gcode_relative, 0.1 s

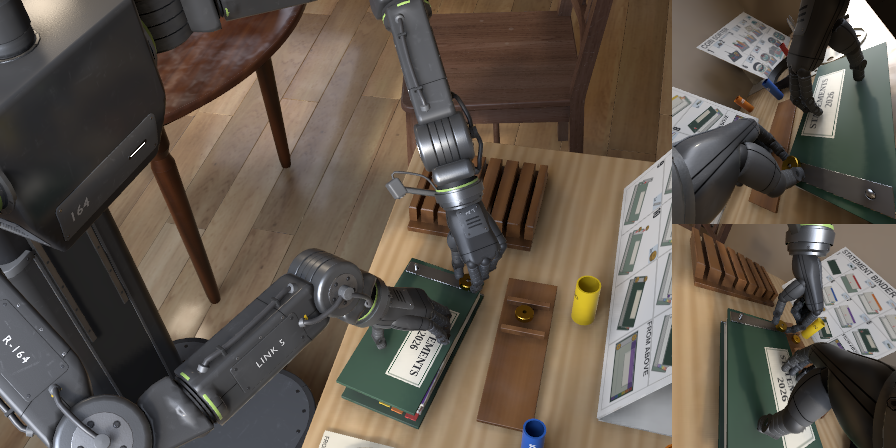R 493 64 51, 0 0 -100, 71 71 0, 63, tips 14 3 104, 17 77 105, 3 80 105, -11 78 102, -23 79 90. L 536 180 57, 0 0 -100, -74 67 0, 8, tips 21 -26 104, 13 -55 105, 6 -38 53, -9 -36 47, -18 -35 42. Base. Camera 777 -466 915, -39 57 -72, 88 46 -12

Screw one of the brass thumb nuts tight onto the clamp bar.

T1 G91 G1 X0.0 Y0.0 Z0.0 A0.0 B0.0 C0.0 S63.7
T2 G91 G1 X-0.6 Y0.3 Z0.1 A0.0 B0.0 C-3.0 S0.0
T2 M100 (thumb) -2.4 0.4 0.8
